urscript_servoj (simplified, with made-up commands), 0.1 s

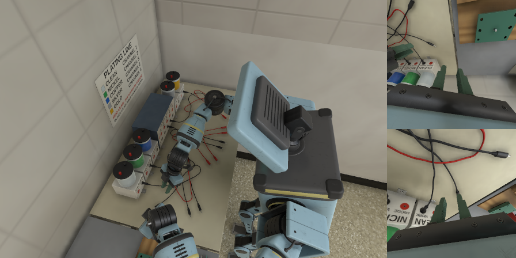R joints 110 5 -108 84 81 -51 32, 516 99 81, 24 34 -91, -79 61 1, 26. L joints 127 67 -102 118 85 -69 32, 495 302 221, 40 -14 -91, 34 94 0, 26. Torso joints 468. Base. Camera 265 535 1109, 17 -62 -77, -96 -27 1
right: servoj([1.9272, 0.0879, -1.8825, 1.4657, 1.4199, -0.8816, 0.5553])
right: rq_move(195)
left: servoj([2.2121, 1.1716, -1.7850, 2.0509, 1.4911, -1.2097, 0.5641])
left: rq_move(195)
set_torso([0.468])
set_base([0.000, 0.000, 0.0000])

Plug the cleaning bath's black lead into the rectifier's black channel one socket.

right: servoj([1.8580, -0.0325, -1.8801, 1.2981, 1.4234, -0.8648, 0.4838])
left: servoj([2.2104, 1.1701, -1.7861, 2.0505, 1.4899, -1.2081, 0.5654])
set_base([0.000, 0.000, 0.0001])
